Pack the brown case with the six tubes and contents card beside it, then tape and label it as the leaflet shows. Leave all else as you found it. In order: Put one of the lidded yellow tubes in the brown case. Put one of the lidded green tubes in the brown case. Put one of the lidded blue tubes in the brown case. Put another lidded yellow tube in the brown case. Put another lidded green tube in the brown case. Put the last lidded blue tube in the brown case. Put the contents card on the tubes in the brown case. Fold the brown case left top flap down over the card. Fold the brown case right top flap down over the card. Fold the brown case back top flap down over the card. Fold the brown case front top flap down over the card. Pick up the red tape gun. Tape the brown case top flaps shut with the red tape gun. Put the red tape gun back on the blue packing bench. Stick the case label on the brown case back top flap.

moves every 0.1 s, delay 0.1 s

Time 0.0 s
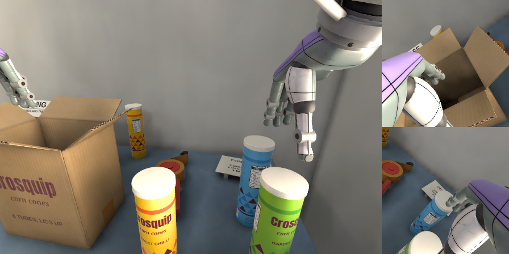C521 R535526313500600500508500600096t515488623i521606624m504606625r487607622e598513270 L424519319500600500492500400096t515512623i521394624m504394625r487393622e383521256 E505521

hold
R500499500 L500499500
R500495499e499497501 L500495499e501498503
R500490499e498494501 L500490499e502495505
R500485499e498489500 L500485499e502491504
R500482500e498485499 L500482500e503487503
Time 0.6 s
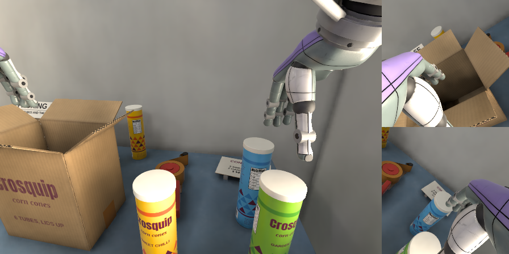C521 R535526314500600500508500600096t515488623i521606624m504606625r487607622e597514271 L424519319500600500492500400096t515512623i521394624m504394625r487393622e384522258 E505521

R500477500e497481498 L500477500e503483504
R500474500e497479498 L500474500501500500500e504481505
R500471500501500500500e497476497 L500471500e505479505
R500475500e498478497 L500475500e504479503
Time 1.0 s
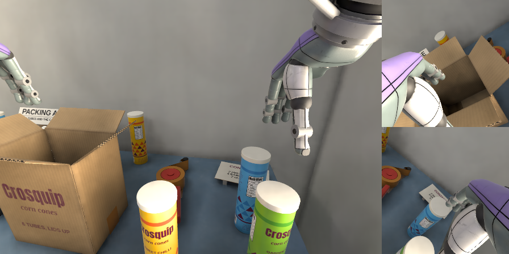C521 R536524317500600500508500600096t515488623i521606624m504606625r487607622e596515273 L424517322500600501492501400096t515512623i521394624m504394625r487393622e386524263 E505521

R500478500e498480498 L500477500e504480503
R500478500e498479498 L500478500e503480502
R500478500e498478497 L500478500e503480501
R500478500e498480497 L500479500e503481502
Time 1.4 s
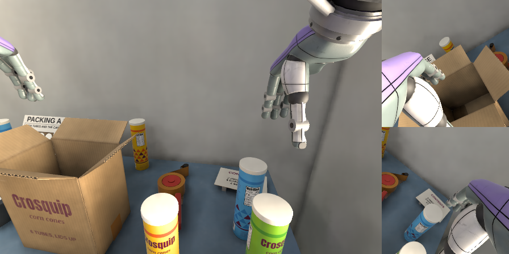C521 R536524319500600501508499600096t515488623i521606624m504606625r487607622e595514274 L424517324500600501492501400096t515512623i521394624m504394625r487393622e387524266 E505521

R500482500e498483498 L500482500e503484502
R500484500e499484499 L500484500e502485501
R500481500e499481498 L500481500e502482501
R500477500e498479498 L500478500e503480502
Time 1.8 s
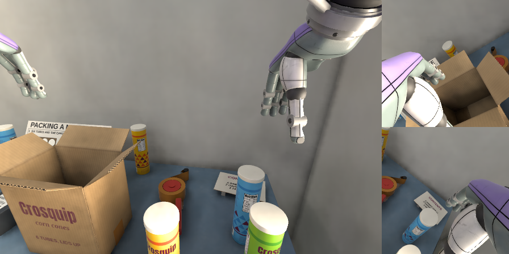C521 R536524320500600501508499600096t515488623i521606624m504606625r487607622e595515275 L425517326500600501492501400096t515512623i521394624m504394625r487393622e388526268 E505521

R500477500e498478497 L500477500e503480502
R500480500e499480497 L500479500e503482502
R500481500e499481497 L500480500e502482501
R500480500e499481498 L500480500e502482501
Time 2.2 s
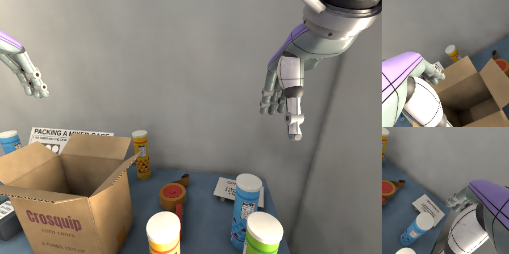C521 R536523322500600501508499600096t515488623i521606624m504606625r487607622e595515276 L425516328500600501492501400096t515512623i521394624m504394625r487393622e390526271 E505521

R500478499e499479497 L500479499e502480500
R500479499e499479497 L500480499e502480499
R500480500e499479496 L500480500e502481500
R500480500e499480496 L500480500e502481500
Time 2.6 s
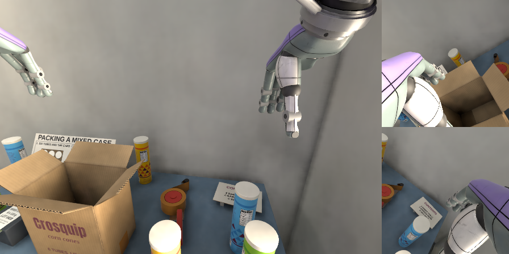C521 R536523324500600501508499600096t515488623i521606624m504606625r487607622e594514276 L425516329500600501492501400096t515512623i521394624m504394625r487393622e391526273 E505521

R500482500e499482496 L500482500e501482500
R500482500501500500500e500482496 L500482500e502483499
R500482500e500481496 L500481500e502483499
R500478500e498476495 L500477500e502478499
